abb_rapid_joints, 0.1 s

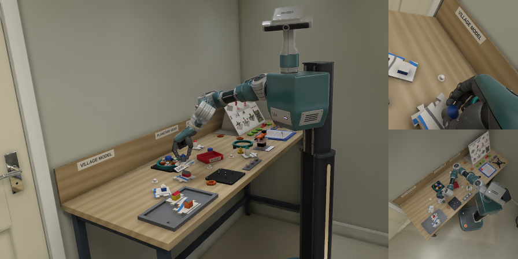R joints 59 60 -70 131 37 -97 92, 462 -199 108, 0 1 -100, 88 -47 0, 17, tips 16 33 123, 23 64 125, 5 65 125, -10 43 56, -22 42 51. Torso joints 697. Base. Camera 876 1110 582, -33 -91 -25, -93 35 -7
MoveAbsJ [58.5,60.0,-69.6,131.3,36.6,-96.7,92.1], vmax, fine, tool0;
g_MoveTo 16.8;
Set_thumb [15.7,32.9,123.4];
Set_index [23.2,64.0,124.9];
Set_middle [5.3,65.3,125.1];
Set_ring [-10.1,42.8,56.0];
Set_little [-21.8,41.6,51.2];
Set_torso [696.6];
Set_base [0.0,0.0,0.0];

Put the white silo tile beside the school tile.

MoveAbsJ [61.2,44.6,-71.5,124.7,34.7,-108.0,98.7], vmax, fine, tool0;
g_MoveTo 1.9;
Set_thumb [16.0,48.8,117.6];
Set_index [22.2,57.5,123.0];
Set_middle [6.2,56.3,122.1];
Set_ring [-10.0,42.8,55.8];
Set_little [-21.4,41.6,51.2];
